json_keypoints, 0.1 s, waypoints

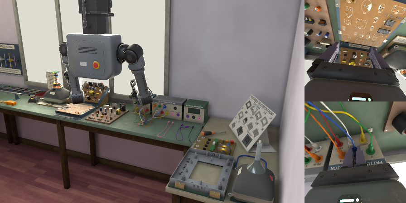R 523 -58 109, 39 -2 -92, 2 100 -1, 12. L 330 439 182, 38 -1 -92, 2 100 0, 94. Base. Camera -1499 -1006 887, 87 36 -33, 38 -92 0
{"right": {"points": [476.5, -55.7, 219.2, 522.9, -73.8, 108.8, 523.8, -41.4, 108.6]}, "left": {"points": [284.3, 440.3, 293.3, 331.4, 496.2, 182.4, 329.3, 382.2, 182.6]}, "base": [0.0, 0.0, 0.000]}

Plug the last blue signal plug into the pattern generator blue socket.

{"right": {"points": [490.9, -57.4, 225.2, 541.4, -68.8, 116.4, 541.9, -48.5, 116.5]}, "left": {"points": [290.1, 440.4, 294.7, 337.7, 496.3, 184.0, 335.6, 382.3, 184.2]}, "base": [0.9, 0.0, 0.001]}
